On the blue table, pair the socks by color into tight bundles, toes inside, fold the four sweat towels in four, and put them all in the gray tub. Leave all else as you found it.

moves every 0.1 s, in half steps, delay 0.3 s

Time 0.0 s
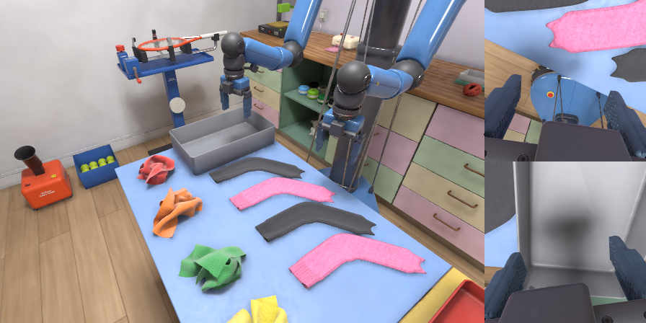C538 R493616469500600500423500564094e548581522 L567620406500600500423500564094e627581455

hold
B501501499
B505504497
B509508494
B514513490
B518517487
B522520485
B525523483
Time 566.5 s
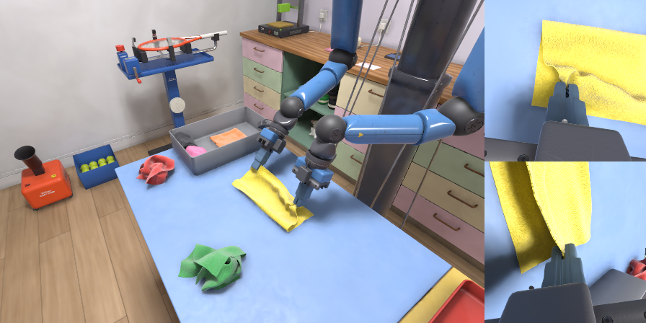C538 R509646423447572455445430454002e593580504 L540647383472594481444500583002e635584396

R507506504 L506510503
R501502501
hold
hold
R500502500499500501500 L500500500
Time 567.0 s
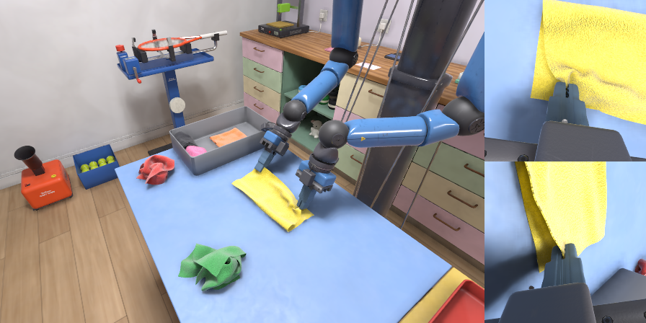C538 R511648424447572455445430454002e594580505 L542650384472594481444500583002e637584396

R501504501 L500502500500502500510
R501506501499502501500 L500504500500502500504
R501504501499502501510 L499502499500500500507
R500500500499500501505 L500500497
R500500500500500500507 L503500497500500500512
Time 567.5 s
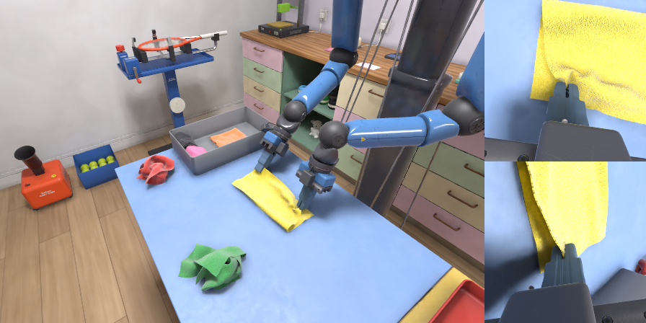C538 R511649424446571455445430454002e594580505 L542651384472594481444500583002e637584396

L504500496
R500498500500500500508 L504500493500500500518
L504500493
R501500501500500500511 L506500494500500500505
L504498496
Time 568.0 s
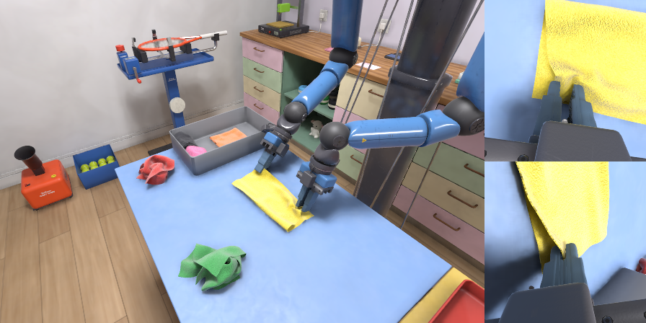C538 R511649424446571455446429455009e594580506 L542651382472594481444500583020e638584396

R502498507 L501494496
R500492525 L501486496
R501486540 L501476499500500500503
R501482537 L501470499
R500480525500500500505 L504468496
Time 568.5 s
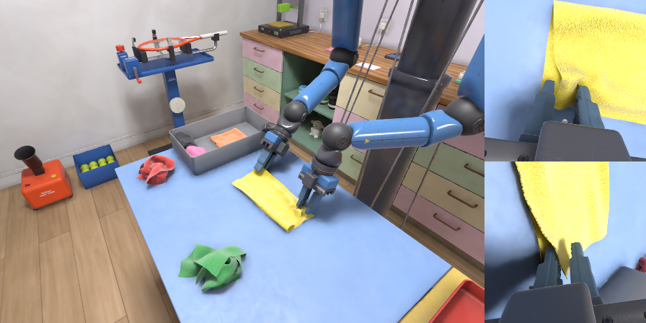C538 R512649427446571455445430455015e597579506 L543649381472594481444500583025e639584396

R500476508501504496500 L505470486500502500500
R499472496500508492509 L505472477499504501500
R497470489498510487500 L508474466499506501500
R498468487501512484511 L509474459499506501500
R498468487503512483500 L511474457499506501500
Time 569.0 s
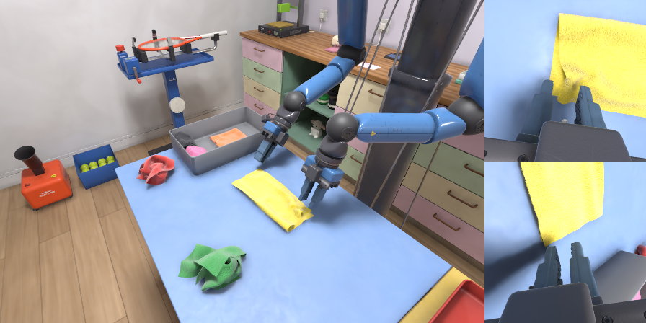C538 R512642432447573457440432457023e601578507 L544640377471594481446500584028e641584396

R498472487501512482503 L512476459497506503500
R498476487500510486500 L509480464497506503500
R498480490500508489500 L508484472499504501500
L504492484
R499496499500502497500
